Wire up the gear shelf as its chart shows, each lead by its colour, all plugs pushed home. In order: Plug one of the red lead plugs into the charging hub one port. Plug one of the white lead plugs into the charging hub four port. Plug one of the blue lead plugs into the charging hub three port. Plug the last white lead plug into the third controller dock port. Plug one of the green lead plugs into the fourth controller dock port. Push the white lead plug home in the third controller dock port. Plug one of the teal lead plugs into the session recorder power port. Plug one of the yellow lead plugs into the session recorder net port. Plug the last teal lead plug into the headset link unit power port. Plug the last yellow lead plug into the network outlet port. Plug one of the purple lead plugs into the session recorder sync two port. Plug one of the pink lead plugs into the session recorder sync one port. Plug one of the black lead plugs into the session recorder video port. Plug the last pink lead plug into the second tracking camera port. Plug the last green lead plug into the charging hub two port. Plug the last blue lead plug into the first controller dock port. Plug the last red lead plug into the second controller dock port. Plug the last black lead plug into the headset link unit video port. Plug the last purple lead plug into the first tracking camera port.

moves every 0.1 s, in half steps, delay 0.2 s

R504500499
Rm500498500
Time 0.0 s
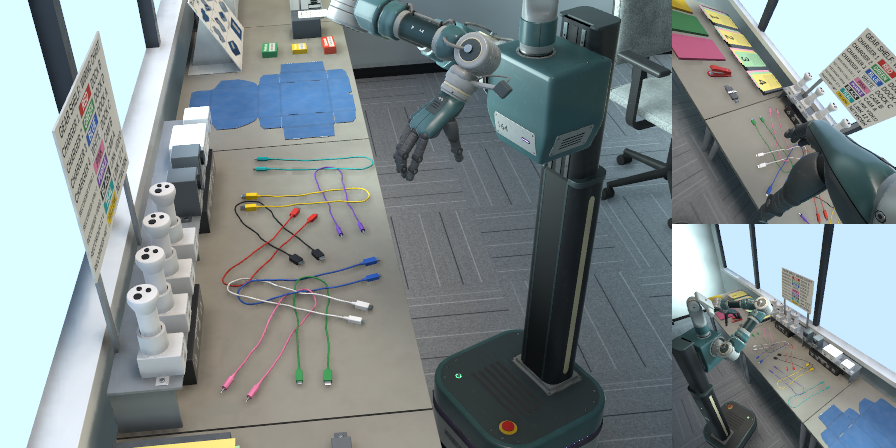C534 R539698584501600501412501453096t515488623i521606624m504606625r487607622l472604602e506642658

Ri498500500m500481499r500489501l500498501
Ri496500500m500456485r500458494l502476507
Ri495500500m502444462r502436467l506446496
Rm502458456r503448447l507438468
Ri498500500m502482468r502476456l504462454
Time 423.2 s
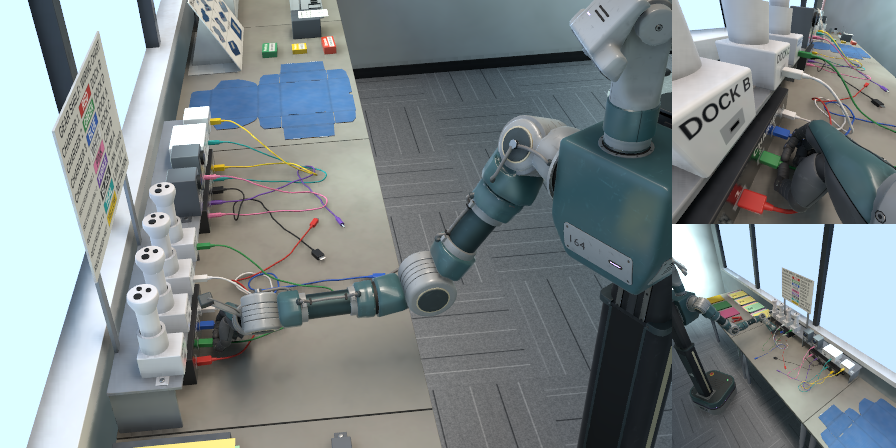C534 R424785560450587497493500600000t517537605i520552606m506543572r490540564l479539557e532741548

R475498495499498503500t503511494i502491496m500500497r500500497l500500498
Rt503512494i502490496m500500497r500500497l500500498
R477498494
R489498498t502507497i501496499m499500500r500501500l501500500
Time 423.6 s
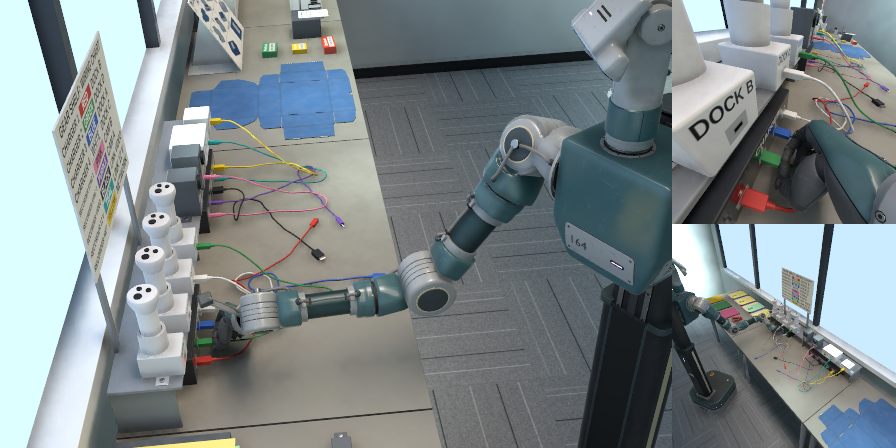C534 R423785560449586496493500600000t517538605i520550604m507543568r490540561l479539555e531741547

R502498499500500500500t501497501i499508502m500501503r500501504l500500502e505502511
R504498499t500489501i497517503m500500505r500499504l500501504e504502509
R510498501501500497500t500487502i497518503m500500506l500500504
R522482500t500487502i497516503r500500502l500500503
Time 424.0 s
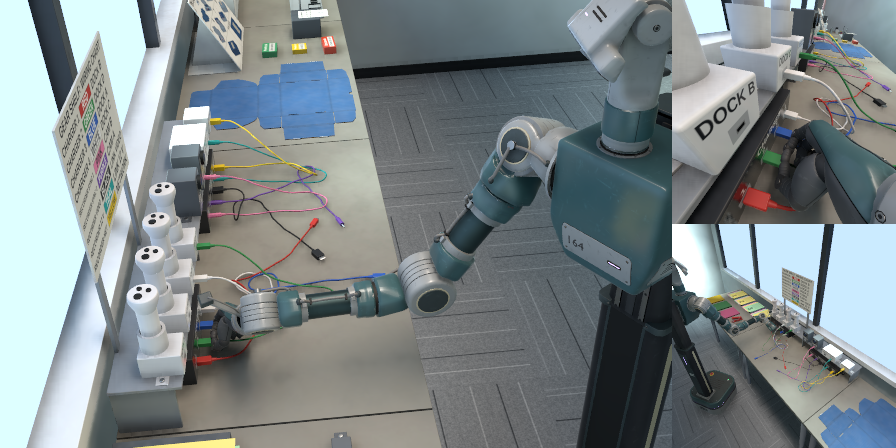C534 R423785559449586496493500600000t517539605i520552605m506544569r490540562l479539555e532742548

R535464498t500495501i498510502r500500502
R557444488t500499500i500502500m500500501l500500501
R576432481i500497500r500500502
R583442495r500501501
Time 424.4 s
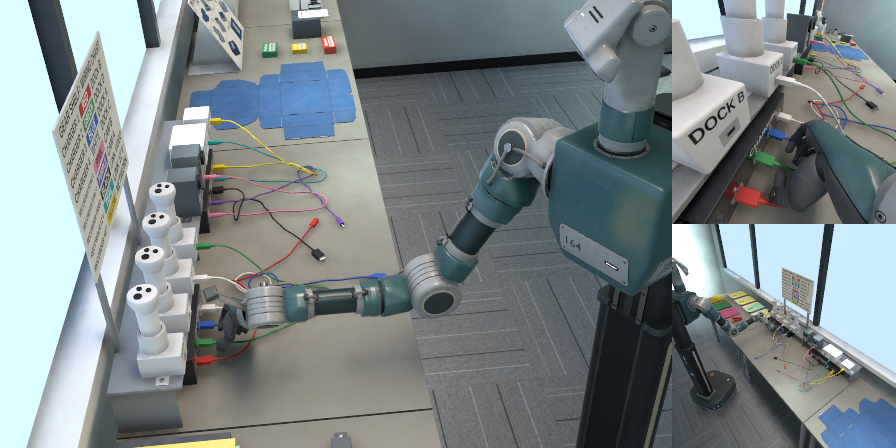C534 R428780559450586496493500600018t517525607i517572608m506544574r490539565l479540559e536744549

R578462515
R562480524e546514525
R544486519e531508520
R522492512e515504512
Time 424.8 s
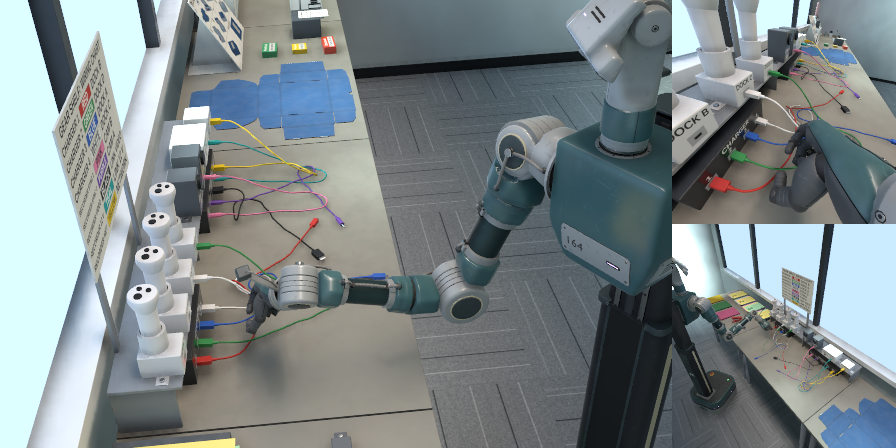C534 R445769559450586496493500600015t517526606i517568608m506543574r491540566l479540559e549749551

hold
hold
R502498499
hold
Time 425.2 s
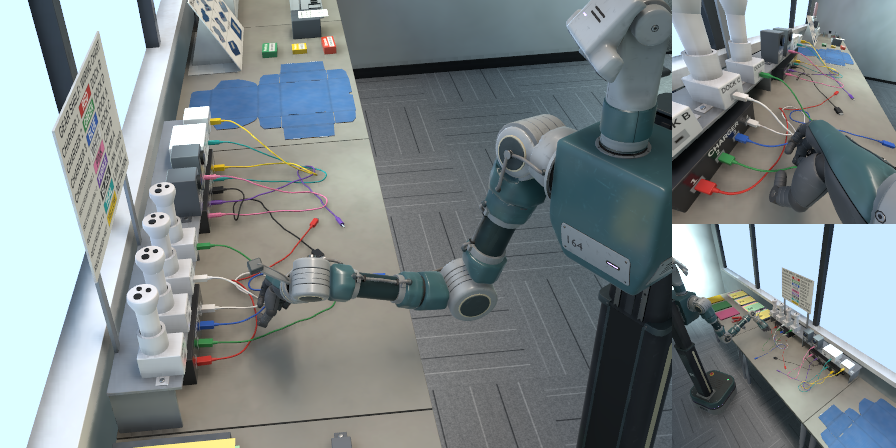C534 R448768561450586496493500600015t517526606i517568608m506543574r491540566l479540559e553751554

Rt500498504i499503505
Rt501488513i498515514
Rt500474517i498529516
Rt500468512i499532509
Rt499474504
Rt498486499i501509498
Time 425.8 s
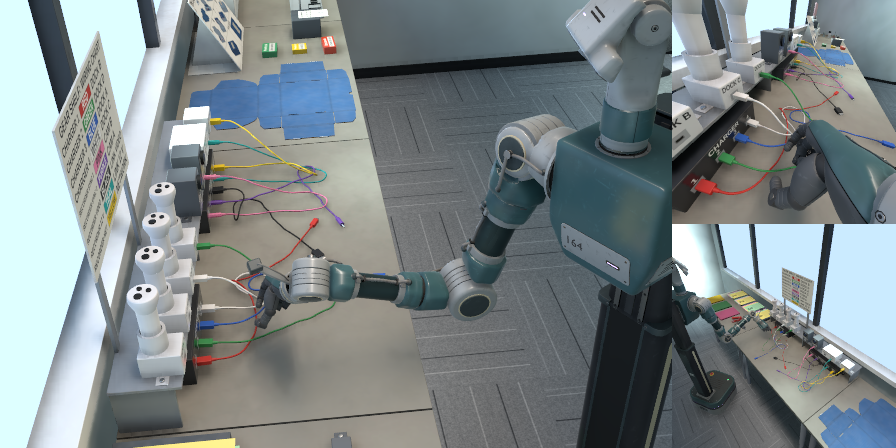C534 R448768561450586496493500600035t518514619i515584623m506543574r491540566l479540559e553751554

Rt498494499
hold
hold
R517498508500484500500t500511501i500488502
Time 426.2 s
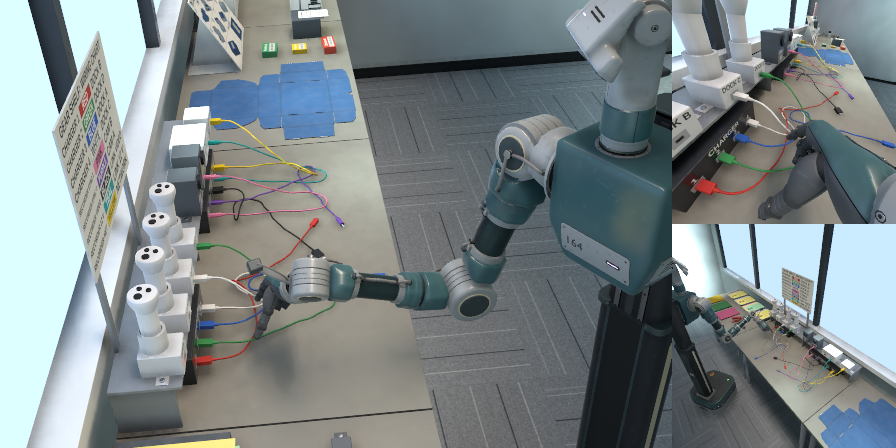C534 R448768561450586496493500600071t516489623i515605624m506543574r491540566l479540559e553751554

R531498518500466500500t500517501i500483502
R539498527500452500500i500483502
R543498529500446500500t500513500i500487500e571490599
R544498530500442500500t500513500i500488500e572476611
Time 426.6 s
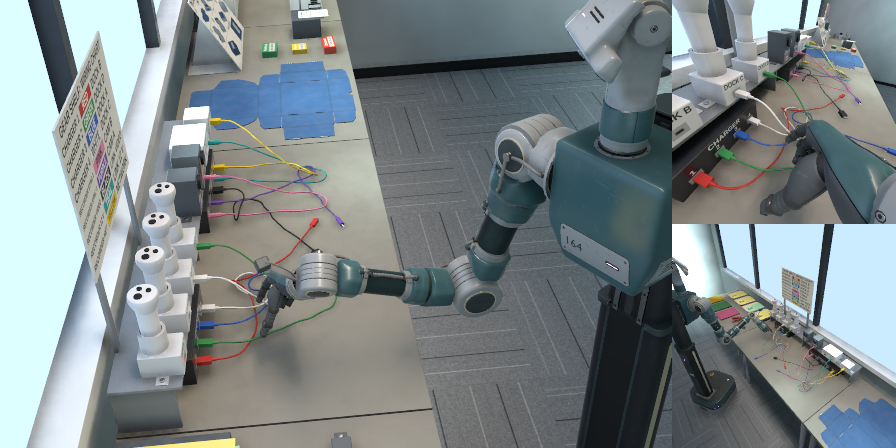C534 R451768563451587490481500598057t516497624i515595625m506543574r491540566l479540559e558751559

R544496530502442499500t500514500i500489500e570464612
R544496530502442499500t500512500i500488500e563450612
R543498529500442500500t500510500i500488500e557436614
R540500531500442500500t500508500i500495500
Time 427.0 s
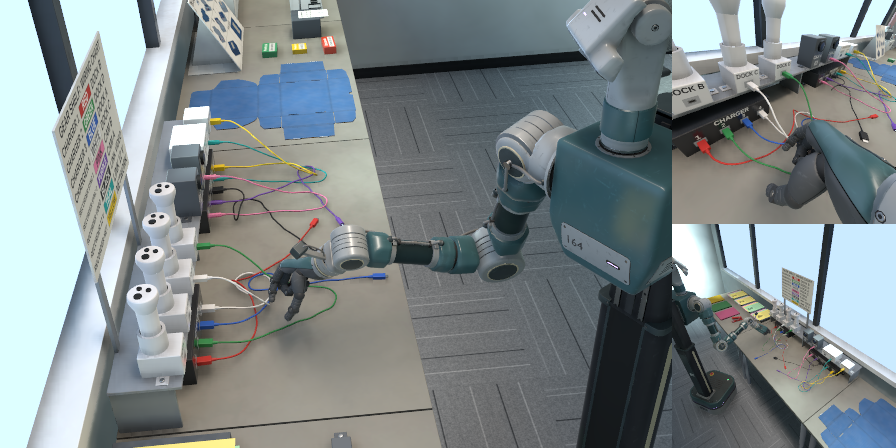C534 R461768569459587472443500582033t515514624i515579625m506543574r491540566l479540559e574747581

R538500532500442500500t500503500i500498500
R538500532500442500500t500504499i500492498m500500499r500500499
R538500532500442500500t499500500i500497500m500500501r499500500
R536502532500444500500t500502500i500497500m500500501e497400574
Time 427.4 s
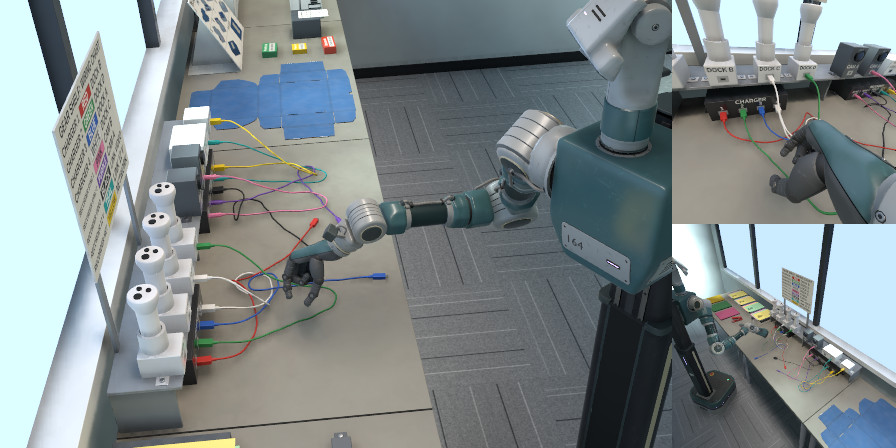C534 R470768575475587458414500551018t515524624i515570626m506543574r491540566l479540559e584731605

R532502534502446499500t500499501i500502501m500500501r500500501e496450534
R532502534502444499500t500504499i500496499e498498501
R534500530500442500500t500501500i499501500e491512494
R534500530500440500500e480506499
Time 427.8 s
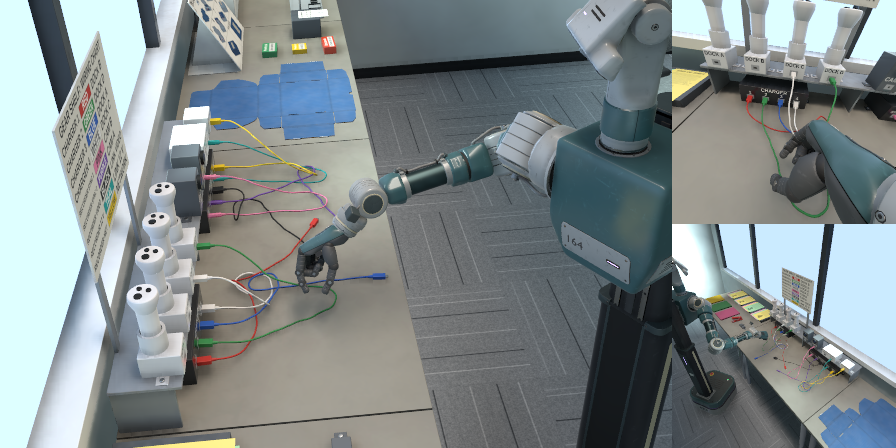C534 R478769583494588453401500512015t515525624i516566625m506543575r490540566l479540559e585712620

R534502533501440502500
R533502531501440502500i500501500
R533502531500442500500
R534502533502442499500
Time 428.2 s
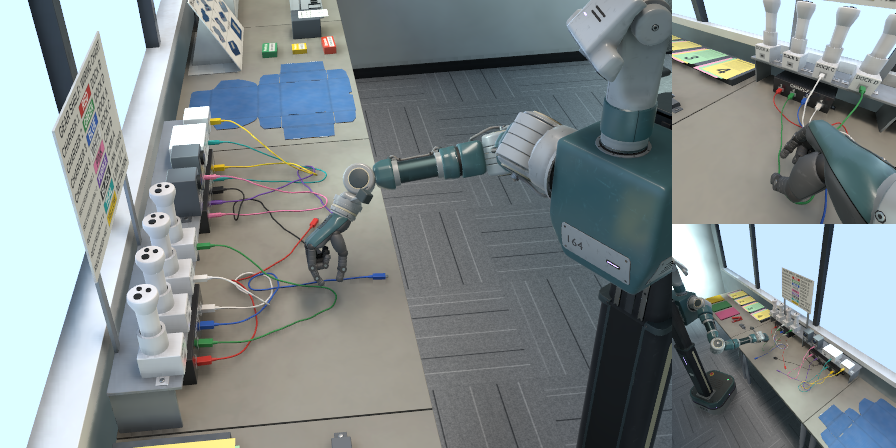C534 R486769591515588455405500469014t515526624i515567625m506543575r490540566l479540559e582713620

R534502533503442501500
R534502533503442501500
R534502533501442502500
R532504534501442502500
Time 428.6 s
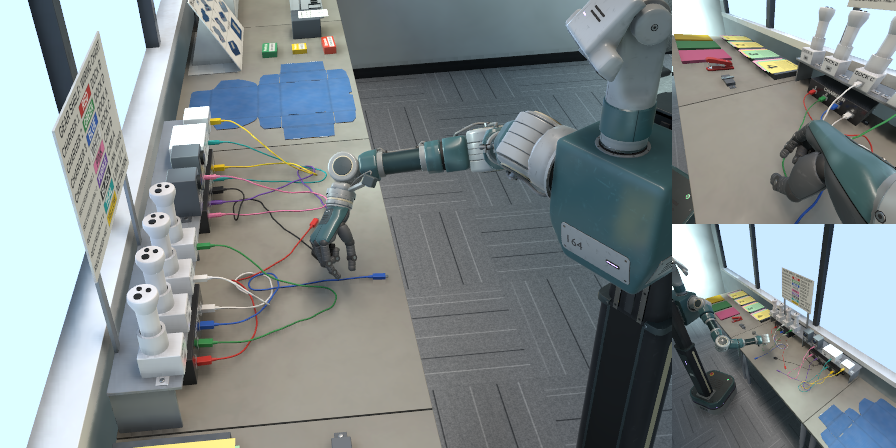C534 R494769599531588465426500432014t515526624i515567625m506543575r490540566l479540559e573711621

R534506533502442499500e444470506
R534508533502442499500e444462506
R533512531501442502500e451470502
R531520528501448502500
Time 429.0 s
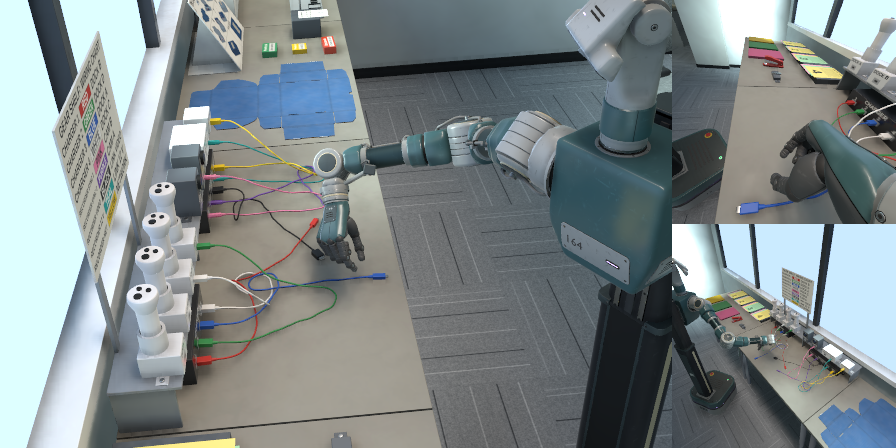C534 R501770607542589482461500408014t515526624i515567625m506543575r490540566l479540559e563706622

R526528524502458499500
R517530515500472500500
R510528508501484502500
R506520501
